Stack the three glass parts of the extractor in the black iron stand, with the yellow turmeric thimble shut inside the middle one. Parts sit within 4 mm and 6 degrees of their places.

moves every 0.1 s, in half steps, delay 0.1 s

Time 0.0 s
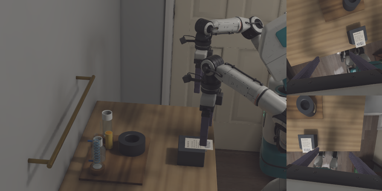C528 R567720693500600500525500597128e627667736 L562719589500600500525500597128e616671541

hold
R500496500 L500496500
R500488500e500488500 L500488500e500488500
R500476500e500474500 L500476500e500474500
R500464500e500464500 L500466500e500464500
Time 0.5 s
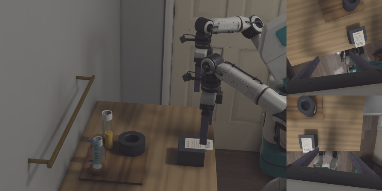C528 R567717693500600500525500597128e627664735 L561715589500600500525500597128e616668541

R500456500e500460498 L500456500e500460502
R500450500e500458498 L500450500e501456504
R502452500e500458498 L500452500e500456502
R500458500e500458500 L500458500e500460500
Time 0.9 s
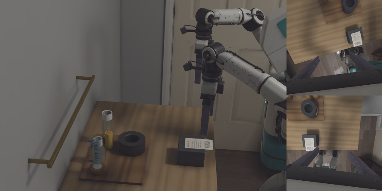C528 R567706693500600500525500597128e627655735 L561705589500600500525500597128e616659542

R500462500e500460500 L500462500e500460500
R500464500e500460500 L500464500e500462498
R500462500e500460500 L500462500e500462498
R500460500e500460500 L500460500e500460500
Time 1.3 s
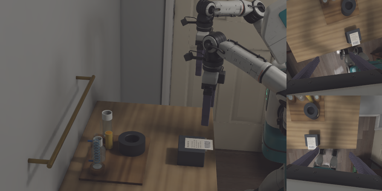C528 R567697693500600500525500597128e627646735 L561696589500600500525500597128e616650542

R500460500e500460500 L500460500e500460500
R500460500e500460500 L500460500e500460500
R500460500e500460500 L500460500e500460500
R500462500e498460500 L500462500e500460500
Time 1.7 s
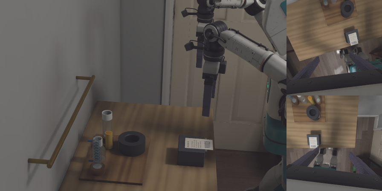C528 R567689693500600500525500597128e627639735 L561688589500600500525500597128e616643542

R500460500e498460500 L500460500e500460500
R500460500e500460500 L500460500e500460500
R500462500e500460500 L500462500e500462500
R500470500e500462502 L500470500e499464496
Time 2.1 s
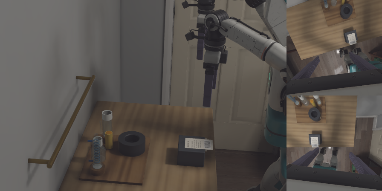C528 R567681693500600500525500597128e627630735 L561679589500600500525500597128e616634542

R500480500e499470504 L500480500e499472496
Re499486502
hold
hold
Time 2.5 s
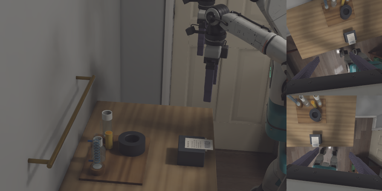C528 R567677693500600500525500597128e627624736 L562676589500600500526500597128e616628541

hold
hold
B500500499
B500500492
B500500480
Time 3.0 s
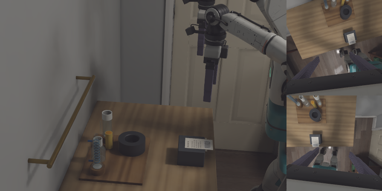C528 R567677693500600500526500596128e628624736 L561676590500600500526500596128e615628542

B500500465
B500500452
L499500504 B500500442
R500500502 B500500435
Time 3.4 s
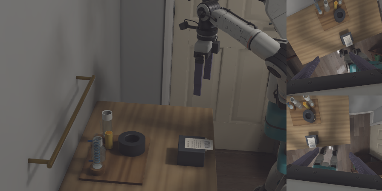C528 R573677705500600500537500593128e636624739 L555676603500600500537500593128e605628547

B500500431
B500500430
B500500432
B500500437
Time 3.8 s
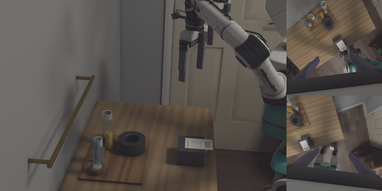C528 R588677724500600500556500583128e656624744 L548676628500600500556500583128e586628562

B500500445
B500500456
L500498498 B500500469
B500500483
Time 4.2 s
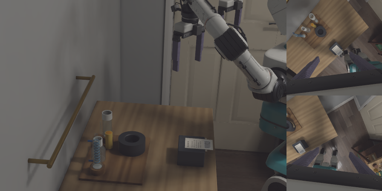C528 R601677735500600500569500573128e673624744 L547676647500600500569500573128e572628578

L500500498
R498498499 L499502496
hold
L500500500
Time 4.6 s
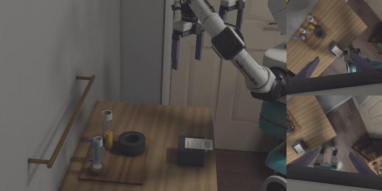C528 R602677736500600500570500572128e676624744 L547676649500600500570500572128e570628580

hold
hold
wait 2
L498500499
L492498494502496501500
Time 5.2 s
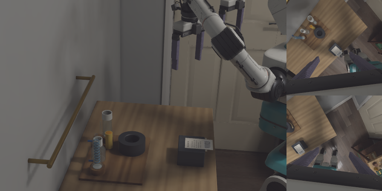C528 R602677736500600500570500572128e676624744 L547676649500600500570500572128e570628580

L482496484505492503500
L472496476505488505500e507508478
L461496468505484505500e510510473
L453496460508480506500e509518467
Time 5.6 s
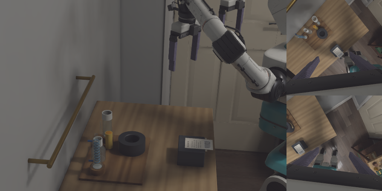C528 R602677736500600500570500572128e676624744 L542675645497600503564499576128e571630577

L447498451510478508500e509526459
L443502442512474507500e510530454
L441508434512472505500e510536454
L438514431512472505500e506544455
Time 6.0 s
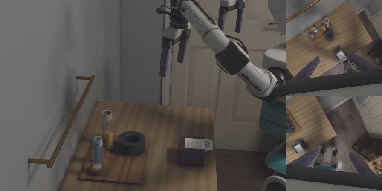C528 R602677736500600500570500572128e676624744 L528675631491599512547494588128e573638566

L436524429512470505500e504550456
L437534427511470503500e502554458
L440544430511472502500e497560464
L442554438510474500500
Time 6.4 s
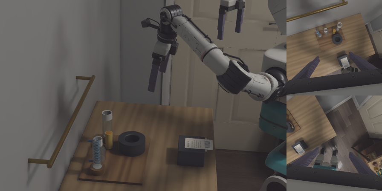C528 R602677736500600500570500572128e676624744 L514683615485597519527485595128e573651556

L444564448508476498500
L447570457506478499500e484566485
L450574471504480499500e476566495
L452576487501484498500e472564505
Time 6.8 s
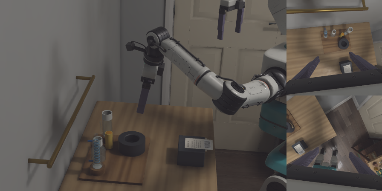C528 R602677736500600500570500572128e676624744 L502698606483596523510479597128e569666553

L453572501500488498500e466560514
L454566515498492500500e464550521
L459560524494496501500e463542525
L460550530492498502500e463536534
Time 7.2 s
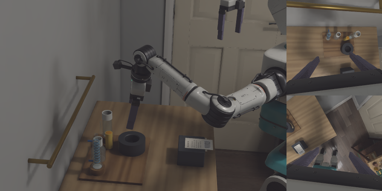C528 R602677736500600500570500572128e676624744 L493712608483596521504479598128e564675556

L459540536491498504500e464530537
Re500500502 L462530540492500508500e468520537
Re500504502 L464518539490502509500e472510536
L466506539488502511500e470504538
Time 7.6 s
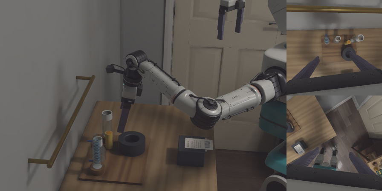C528 R602677736500600500570500572128e676624744 L484720616479597515504486599128e556682564

Re500500500 L468500537488502511500e475498535
L471498532490502511500e478496530
Re500502500 L474490527493502512500e484492527
L479490524492502510500e487492524
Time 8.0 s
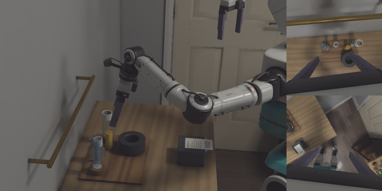C528 R602677736500600500570500572128e676624744 L478720624472596507506494600128e550682572

L484488518494502508500e491492521
L487492513495500505500e492492516
L492494508497500505500e498492507
L497496503e500498500
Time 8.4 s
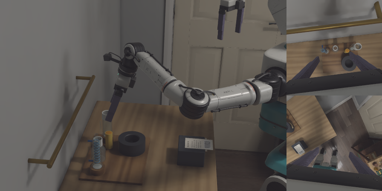C528 R602677736500600500570500572128e676624744 L474718628467594503507500600128e547680577

L498498500
hold
hold
hold
L499506513500500500460
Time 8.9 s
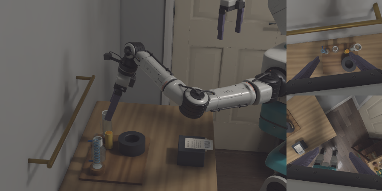C528 R602677736500600500570500572128e676624744 L474717628466594503508500600128e547680577

L496518526500500500460
L485538539500500500460
L472558546500500500460
L460572532500500500462
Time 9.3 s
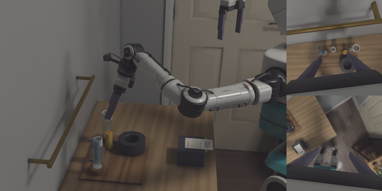C528 R603677736500600500570500572128e676624744 L472722633466594503507500600094e545681581

L455580511
L458578487
L464570472500500502500
L476550469
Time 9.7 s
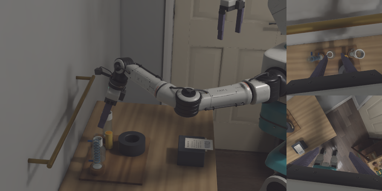C528 R602677736500600500570500572128e676624744 L463739637467594502507500600056e543685587

L486530475
L494512485
hold
hold
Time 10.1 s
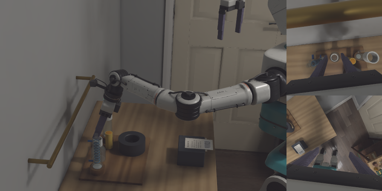C528 R602677736500600500570500572128e676624744 L459746631466594503507500600056e543687586

L500500500
L500502500
L500512500
L500524500
L500534500
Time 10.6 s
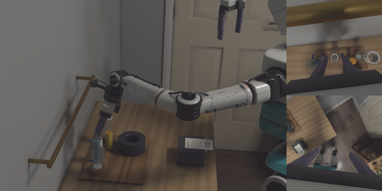C528 R602677736500600500570500572128e676624744 L459748631466594503507500600056e543688586

L500538500
L500534500
L500524500
L502514500
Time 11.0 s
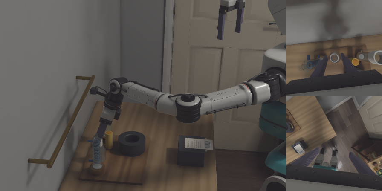C528 R602677736500600500570500572128e676624744 L459755631466594503507500600056e544690586

hold
hold
L498498500500500500474
hold
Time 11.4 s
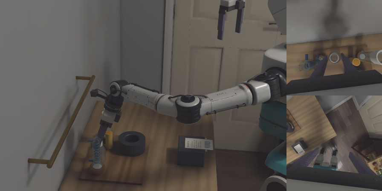C528 R602677736500600500570500572128e676624744 L459757631466594503507500600056e544691586

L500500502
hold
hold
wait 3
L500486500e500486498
